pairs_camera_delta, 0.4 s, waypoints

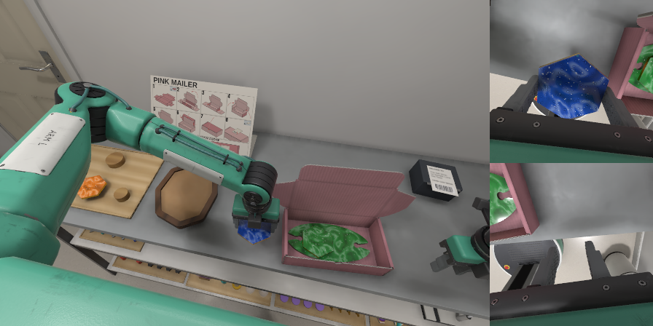R 473 244 545, 0 65 76, 99 10 -8, 40. L 28 176 656, 0 65 76, 99 10 -8, 89. Base. Head 12 49. Camera 1524, 0 -65 -76

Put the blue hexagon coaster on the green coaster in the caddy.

R: position x=+0 y=+0 z=+0 | L: position x=+149 y=+10 z=-5 rotation rx=+0.0 ry=+0.1 rz=-0.3 grip=-8 | base forward=+0 left=+0 turn_left=+0.0
